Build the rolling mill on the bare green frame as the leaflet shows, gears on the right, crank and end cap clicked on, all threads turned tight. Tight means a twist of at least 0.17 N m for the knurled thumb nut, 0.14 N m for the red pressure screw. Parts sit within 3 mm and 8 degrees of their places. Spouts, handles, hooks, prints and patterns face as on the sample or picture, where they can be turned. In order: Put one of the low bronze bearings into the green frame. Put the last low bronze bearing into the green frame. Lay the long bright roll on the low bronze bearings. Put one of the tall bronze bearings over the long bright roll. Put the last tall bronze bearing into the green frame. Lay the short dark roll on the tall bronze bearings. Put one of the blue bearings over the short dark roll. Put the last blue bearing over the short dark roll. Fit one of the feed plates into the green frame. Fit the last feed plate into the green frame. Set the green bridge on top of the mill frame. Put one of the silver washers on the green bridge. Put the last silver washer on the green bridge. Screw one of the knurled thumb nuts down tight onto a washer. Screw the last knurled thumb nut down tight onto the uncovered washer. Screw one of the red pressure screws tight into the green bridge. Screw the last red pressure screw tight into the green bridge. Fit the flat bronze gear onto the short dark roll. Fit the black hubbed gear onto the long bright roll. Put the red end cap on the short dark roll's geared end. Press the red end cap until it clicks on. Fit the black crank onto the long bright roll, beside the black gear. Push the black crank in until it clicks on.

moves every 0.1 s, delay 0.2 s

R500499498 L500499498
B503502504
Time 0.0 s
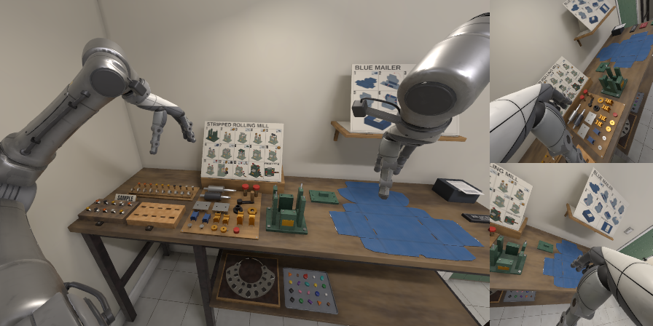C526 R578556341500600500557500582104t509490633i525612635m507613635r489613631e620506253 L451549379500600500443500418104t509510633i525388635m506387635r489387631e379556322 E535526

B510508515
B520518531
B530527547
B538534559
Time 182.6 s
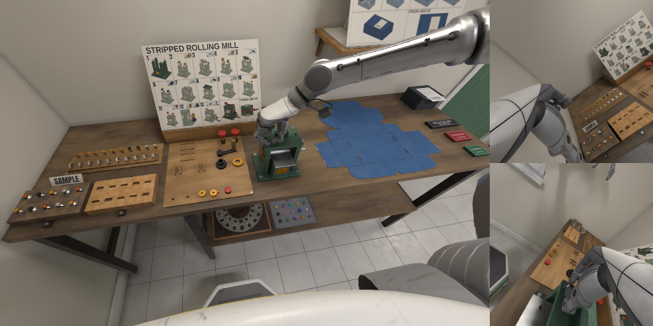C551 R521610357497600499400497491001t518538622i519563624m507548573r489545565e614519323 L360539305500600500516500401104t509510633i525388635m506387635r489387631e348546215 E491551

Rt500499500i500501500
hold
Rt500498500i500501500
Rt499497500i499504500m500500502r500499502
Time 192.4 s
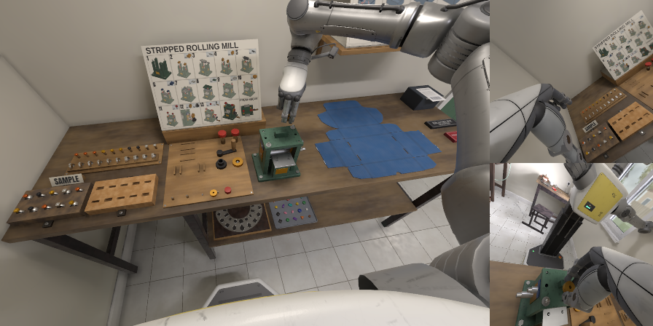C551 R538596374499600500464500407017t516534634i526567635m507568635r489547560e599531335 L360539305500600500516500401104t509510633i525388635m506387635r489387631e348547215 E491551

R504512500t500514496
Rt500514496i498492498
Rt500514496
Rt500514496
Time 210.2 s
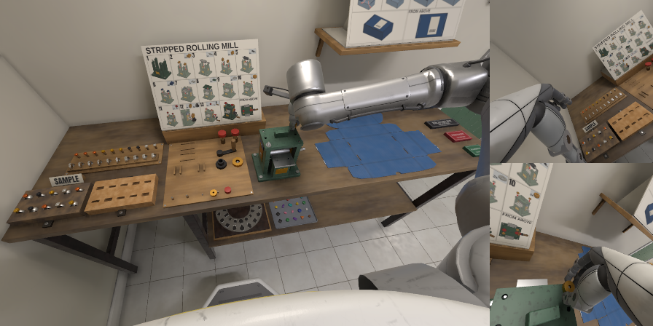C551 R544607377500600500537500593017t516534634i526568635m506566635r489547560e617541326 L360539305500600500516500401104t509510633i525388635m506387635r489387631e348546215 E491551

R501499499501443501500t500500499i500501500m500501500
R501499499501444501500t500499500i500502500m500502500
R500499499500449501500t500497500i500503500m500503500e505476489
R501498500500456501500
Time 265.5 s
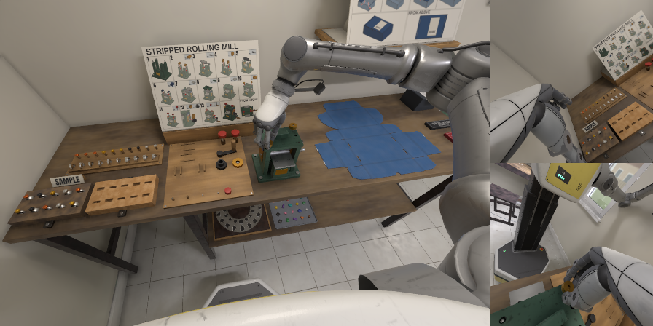C551 R521608356500600500427500432016t516534634i527567636m507565635r489543567e607545332 L360540304500600500516500401104t509510633i525388635m506387635r489387631e347547214 E491551

R503500498500554501500t502524492r500501497
R502500497501549501500t502524492r500501497
R501500496501546501500t502524491m500491496r500501497e518509485
R501500496501547501500t502524491e512522491
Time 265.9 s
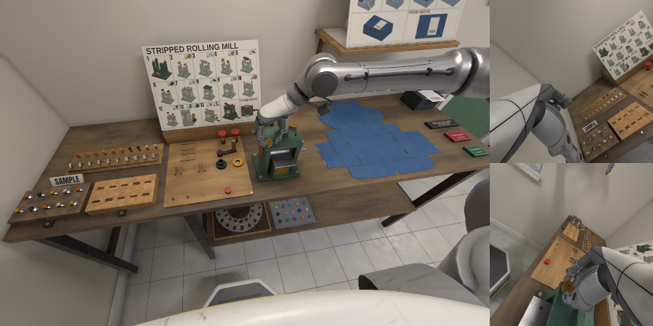C551 R522607357501600500400501503015t516535634i527567636m506565635r489544563e622538321 L360540305500600500516500401104t509510633i525388635m506387635r489387631e348547215 E491551

R500500496500549501500t502524491r500501499e503529499
R500500496501552500500t502524491r500501499
R499499497501556500500t502523491i496484494r500501499
R499499497501559500500t502523492
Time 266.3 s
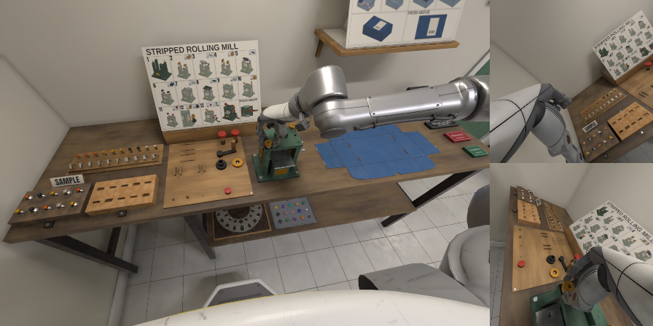C551 R521608356501600499423501564015t516535634i527567636m506565635r489546561e626544317 L360541305500600500516500401104t509510633i525388635m506387635r489387631e347548215 E491551

R498499498501560500500t502523492e454523535
R499499498502545500500t502524492
R499498498502523499500t502524492m500492497
Rt502524492
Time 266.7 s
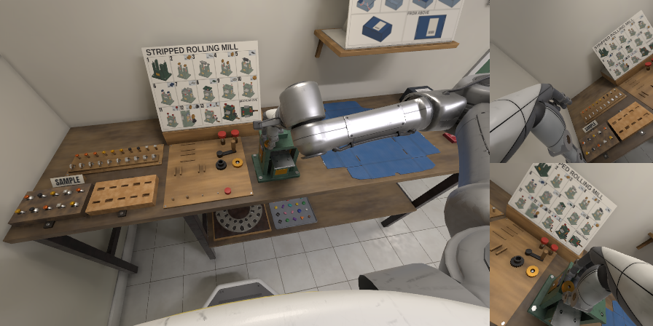C551 R521608356499600499492501600015t516534634i526567636m506565635r489546560e616554326 L360540305500600500516500401104t509510633i525388635m506387635r489387631e347547215 E491551

Rt502524492
Rt502523492i497485495
R499499499500486501500t501511497i499493498m500496498
R499499499500464501500t500499500i500499500m500499500
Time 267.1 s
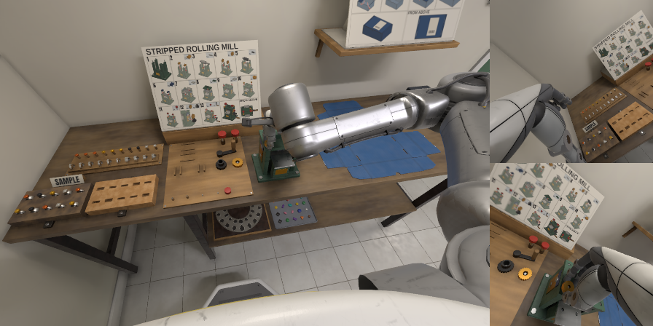C551 R521608356500600500503500600015t516534634i526567636m506565635r489546560e610556330 L360540305500600500516500401104t509510633i525388635m506387635r489387631e347547215 E491551

R500499499500447501500i500501500m500501500e541482470
R500499498500441501500
R500499498500443501500t500499500i500501500m500501500
R500499499500447502500i500501500m500501500e513470487
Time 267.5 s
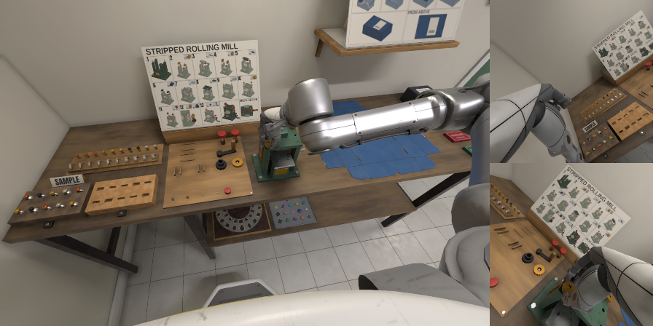C551 R521608356501600499453501588019t516533635i527569636m506566635r489546560e620552323 L360540305500600500516500401104t509510633i525388635m506387635r489387631e347547215 E491551

R501499499500450502500t499495499i499505499m500505499r500499501
R501498500500454501500t499496499i499504499m501505499r500498505
R501498501500456501500t500498500i499502500r500499506
R500498501500454500500m501501501r500499506e482507517
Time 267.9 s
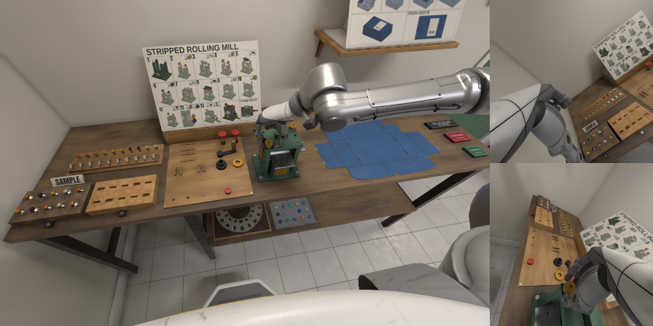C551 R521608356501600500406501533025t515530634i526572636m506571635r489546561e626540318 L360540305500600500516500401104t509510633i525388635m506387635r489387631e347548215 E491551

R500498499500447500500i500499500r500499506e475525524
R500499498499442500500t500501500m500499500
R500498498498440500500m500499500r500499503
R500499498499440500500t501504500i500495500m500496500
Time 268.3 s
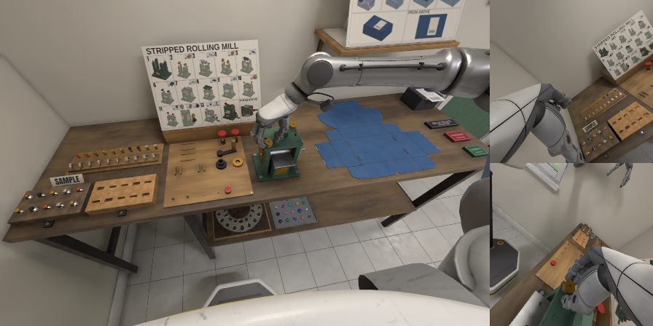C551 R521607357500600501406501466028t515529634i526572636m507573636r489544569e620540323 L360540305500600500516500401104t509510633i525388635m506387635r489387631e347547215 E491551

R500499498499440499500t501505500i500494500m500495500e449512530
R500499498500441498500t501505500i500494500m500495500
R501499499500441498500t500499500i500498500m500495500e449500523
R501500499500465498500t500501500i500497500m500499500
